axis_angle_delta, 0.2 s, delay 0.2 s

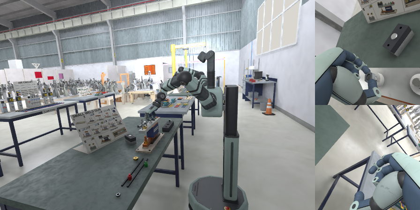R 509 -408 314, 0 0 -100, 98 -20 0, 26, tips 13 13 91, 13 66 91, 5 37 62, -8 34 55. L 482 353 172, 1 0 -100, -71 -71 0, 6, tips 14 -25 90, 15 -51 92, 5 -38 53, -9 -36 47. Base. Camera 51 1452 518, 31 -93 -19, -95 -31 -6

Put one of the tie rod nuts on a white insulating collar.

right position: 0.0 0.0 0.0; gripper: 2.6; thumb: 0.0 0.0 0.0; index: 0.0 0.0 0.0; middle: 0.0 0.0 0.0; ring: 0.0 0.0 0.0
left position: 0.0 0.0 -0.2; rotation: 0.01 0.01 -1.00 5.5; gripper: 0.0; thumb: 0.0 -0.7 -0.3; index: 0.2 0.8 -0.5; middle: 0.0 0.0 0.1; ring: 0.0 0.0 0.0
base: 0.0 0.0 0.0
